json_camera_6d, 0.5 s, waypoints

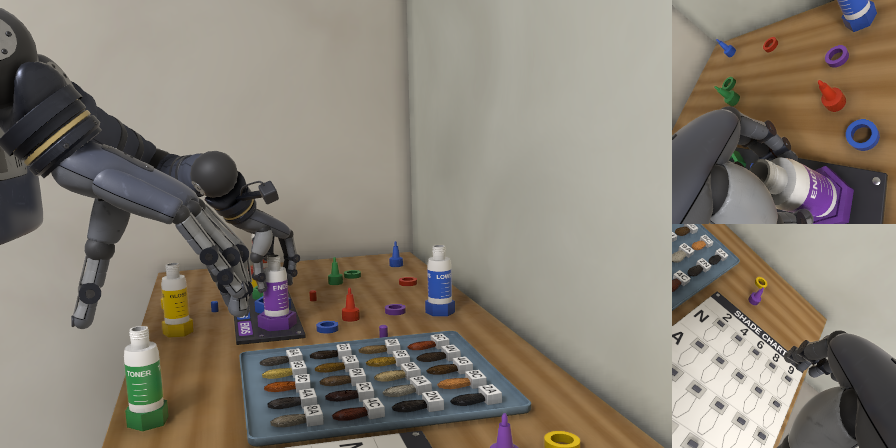R -140 64 561, 4 98 18, 96 -9 25, 96, tips 15 -12 123, 21 106 124, 4 106 125, -13 107 122, -28 104 102. L -104 96 1210, 5 98 18, -64 17 -75, 39, tips 16 -15 125, 24 -70 126, 6 -69 126, -10 -43 56, -22 -42 51. Base. Camera 395, -5 -98 -18
{"right": {"position": [-0.140, 0.064, 0.561], "rotation": [-0.260, -0.159, 0.952, 0.965, -0.089, 0.248], "gripper": 0.096, "thumb": [0.015, -0.012, 0.123], "index": [0.021, 0.106, 0.124], "middle": [0.004, 0.106, 0.125], "ring": [-0.013, 0.107, 0.122], "little": [-0.028, 0.104, 0.102]}, "left": {"position": [-0.104, 0.096, 1.210], "rotation": [0.768, 0.082, -0.635, -0.638, 0.171, -0.751], "gripper": 0.039, "thumb": [0.016, -0.015, 0.125], "index": [0.024, -0.070, 0.126], "middle": [0.006, -0.069, 0.126], "ring": [-0.010, -0.043, 0.056], "little": [-0.022, -0.042, 0.051]}, "base": [0.000, 0.000, 0.000]}

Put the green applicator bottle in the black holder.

{"right": {"position": [-0.140, 0.064, 0.561], "rotation": [-0.260, -0.159, 0.952, 0.965, -0.089, 0.248], "gripper": 0.096, "thumb": [0.015, -0.012, 0.123], "index": [0.021, 0.106, 0.124], "middle": [0.004, 0.106, 0.125], "ring": [-0.013, 0.107, 0.122], "little": [-0.028, 0.104, 0.102]}, "left": {"position": [-0.098, 0.062, 1.177], "rotation": [0.453, 0.137, -0.881, -0.890, 0.121, -0.439], "gripper": 0.062, "thumb": [0.016, -0.008, 0.125], "index": [0.024, -0.085, 0.126], "middle": [0.006, -0.085, 0.126], "ring": [-0.010, -0.041, 0.063], "little": [-0.022, -0.040, 0.056]}, "base": [0.000, 0.000, 0.000]}
